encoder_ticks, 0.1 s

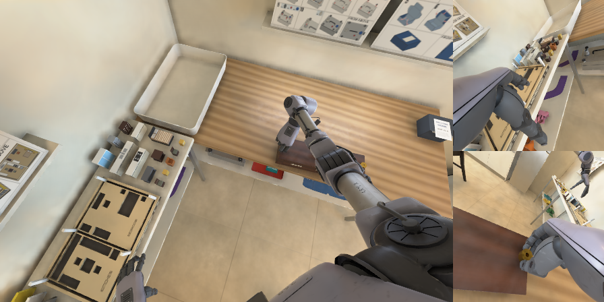R joints 23 30 52 54 -106 -135, 376 -466 893, 0 0 -100, -47 88 0, 18, tips 14 29 124, 22 63 125, 5 61 125, -12 43 56, -28 40 51. L joints -52 0 139 0 -43 0, 224 271 1000, 12 0 -99, -99 0 -12, 96, tips 15 12 123, 26 -105 124, 5 -106 125, -16 -106 122, -40 -102 103. Torso joints 643. Base. Head -31 68. Camera 209 -30 1731, 33 -20 -92, -52 -85 0
2305,2386,2639,2659,843,514,18,14,29,124,22,63,125,5,61,125,-12,43,56,-28,40,51,1461,2050,3625,2048,1561,2049,96,15,12,123,26,-105,124,5,-106,125,-16,-106,122,-40,-102,103,643,0,0,2048,1691,2817

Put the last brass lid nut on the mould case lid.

2264,2414,2684,2744,894,630,4,17,51,117,21,51,121,5,51,121,-12,42,56,-27,40,51,1461,2050,3625,2048,1561,2049,96,15,12,123,26,-105,124,5,-106,125,-16,-106,122,-40,-102,103,642,0,0,2048,1693,2817
